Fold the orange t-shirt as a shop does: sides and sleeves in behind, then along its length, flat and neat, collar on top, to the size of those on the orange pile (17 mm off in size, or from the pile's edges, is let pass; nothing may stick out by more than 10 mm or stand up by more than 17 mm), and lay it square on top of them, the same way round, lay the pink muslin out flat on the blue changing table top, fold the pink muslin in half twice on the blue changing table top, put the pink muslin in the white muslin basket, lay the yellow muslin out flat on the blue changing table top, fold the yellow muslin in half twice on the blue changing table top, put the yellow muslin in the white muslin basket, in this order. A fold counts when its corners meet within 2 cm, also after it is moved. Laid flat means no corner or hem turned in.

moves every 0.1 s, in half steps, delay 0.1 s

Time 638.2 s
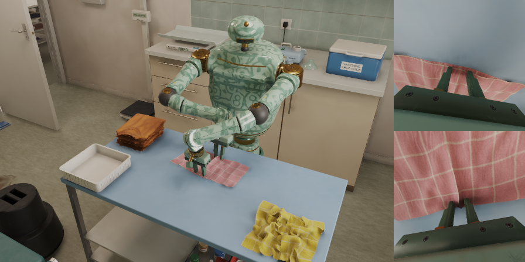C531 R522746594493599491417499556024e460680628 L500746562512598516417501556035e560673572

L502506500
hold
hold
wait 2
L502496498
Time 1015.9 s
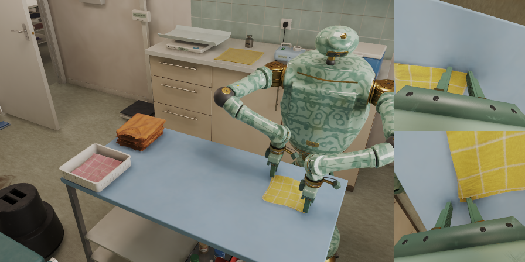C531 R583746562499600504458503410034e526664595 L607746506498600501452500412035e678675509

R504502508
R504502508
hold
R502502506
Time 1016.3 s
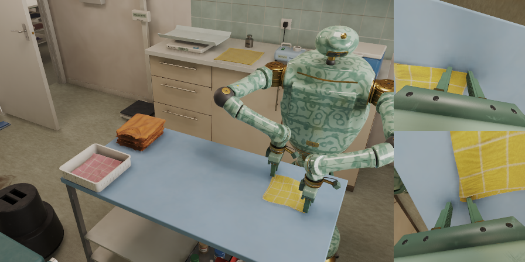C531 R584746563499600504458503410034e526664595 L607746506498600501452500412035e678675509

hold
hold
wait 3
L502504504
hold
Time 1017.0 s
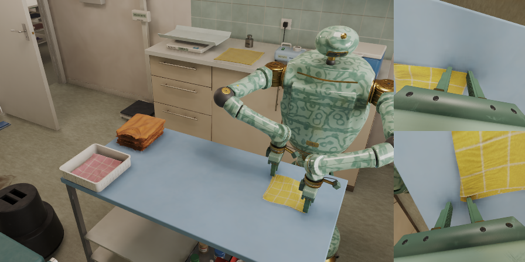C531 R584746563499600504458503410034e526664595 L607746506498600501452500412035e678675509

L502504506
L500504508
L500504508
hold
